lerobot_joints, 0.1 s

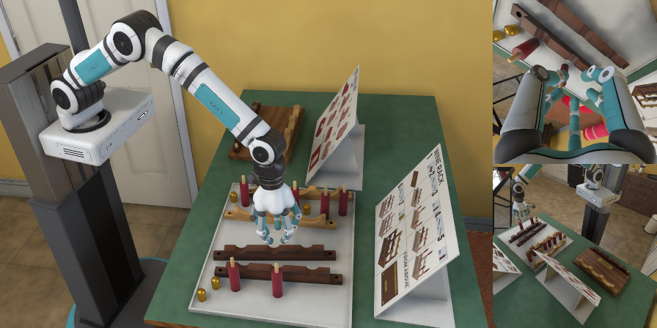R joints 9 48 79 -6 46 -5, 712 -121 175, 9 -9 -99, 100 0 9, 42, tips 0 -29 147, 28 -9 147, 17 24 147, -17 23 146, -28 -9 147. Torso joints 819. Base. Camera 1023 -928 1043, -34 73 -60, 92 38 -7
{"j1.pos": 9.0, "j2.pos": 48.3, "j3.pos": 79.2, "j4.pos": -5.9, "j5.pos": 46.4, "j6.pos": -5.1, "grip.pos": 27, "thumb_x.pos": 0.0, "thumb_y.pos": -29.4, "thumb_z.pos": 146.8, "index_x.pos": 27.9, "index_y.pos": -8.8, "index_z.pos": 146.6, "middle_x.pos": 17.0, "middle_y.pos": 23.6, "middle_z.pos": 146.8, "ring_x.pos": -17.2, "ring_y.pos": 23.4, "ring_z.pos": 146.5, "little_x.pos": -27.9, "little_y.pos": -9.1, "little_z.pos": 146.8, "t1.pos": 818.7, "forward.pos": 0.0, "left.pos": 0.0, "turn_left.pos": 0.0}

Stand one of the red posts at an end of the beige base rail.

{"j1.pos": 12.6, "j2.pos": 51.9, "j3.pos": 73.6, "j4.pos": -5.8, "j5.pos": 47.9, "j6.pos": -8.4, "grip.pos": 27, "thumb_x.pos": 0.0, "thumb_y.pos": -29.3, "thumb_z.pos": 146.8, "index_x.pos": 28.3, "index_y.pos": -8.8, "index_z.pos": 146.7, "middle_x.pos": 17.1, "middle_y.pos": 24.0, "middle_z.pos": 146.9, "ring_x.pos": -17.5, "ring_y.pos": 23.6, "ring_z.pos": 147.0, "little_x.pos": -28.0, "little_y.pos": -9.5, "little_z.pos": 147.1, "t1.pos": 818.7, "forward.pos": 0.0, "left.pos": 0.0, "turn_left.pos": 0.0}
